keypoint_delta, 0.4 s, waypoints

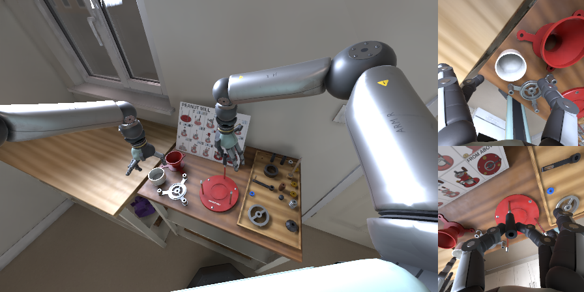R 29 497 425, 2 100 -4, 74 -4 -67, 13, tips 0 -17 144, 23 78 145, 0 14 146, -23 79 145. L -326 575 431, 1 100 1, 95 -1 31, 96, tips 0 58 145, 23 -99 132, 0 -56 146, -23 -102 129. Base. Camera 693, 0 71 70, 100 0 0

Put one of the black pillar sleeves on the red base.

R501515505512499488493499505t500510495i500500500m500482492r500500500 L500500500496500499505500502t500500500i500496496m500500500r500499500 B500500500
